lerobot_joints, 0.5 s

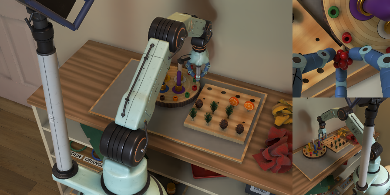R joints 1 44 73 0 57 -23, 604 -9 125, 0 0 -100, 93 37 0, 23, tips 0 -18 146, 17 11 146, -17 10 146. Torso joints 296. Base. Camera -690 -456 1258, 64 35 -68, 45 -89 -4
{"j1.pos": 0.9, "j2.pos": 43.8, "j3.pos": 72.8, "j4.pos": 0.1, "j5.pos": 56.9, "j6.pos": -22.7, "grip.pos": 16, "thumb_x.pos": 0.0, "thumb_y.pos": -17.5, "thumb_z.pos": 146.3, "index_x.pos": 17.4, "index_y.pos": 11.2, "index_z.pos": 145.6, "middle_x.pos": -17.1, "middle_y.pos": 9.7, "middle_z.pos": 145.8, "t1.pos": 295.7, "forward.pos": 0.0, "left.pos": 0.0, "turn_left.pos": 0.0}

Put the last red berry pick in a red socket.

{"j1.pos": -0.2, "j2.pos": 45.5, "j3.pos": 71.9, "j4.pos": 0.0, "j5.pos": 55.8, "j6.pos": -22.9, "grip.pos": 5, "thumb_x.pos": 0.0, "thumb_y.pos": -7.4, "thumb_z.pos": 142.1, "index_x.pos": 6.4, "index_y.pos": 2.2, "index_z.pos": 139.6, "middle_x.pos": -5.2, "middle_y.pos": 3.0, "middle_z.pos": 140.3, "t1.pos": 295.8, "forward.pos": 0.0, "left.pos": 0.0, "turn_left.pos": 0.0}
